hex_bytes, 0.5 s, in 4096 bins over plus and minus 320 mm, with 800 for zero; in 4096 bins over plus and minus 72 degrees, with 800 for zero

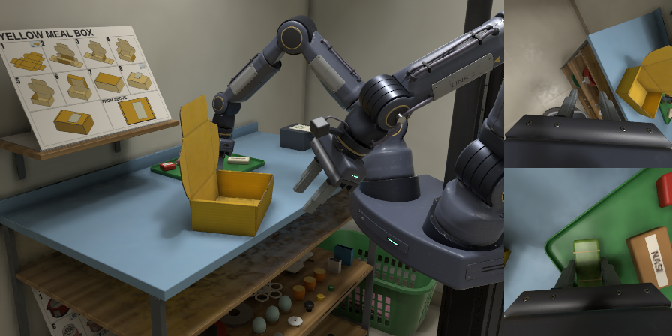R -118 506 1491, -19 98 -9, -40 0 92, 44. L 100 330 846, -52 82 23, -28 -42 86, 40. Base. Camera 1346, 0 31 95, 100 -1 0

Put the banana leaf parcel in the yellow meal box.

82E800724800800800A5B801802802800800800A33800800800
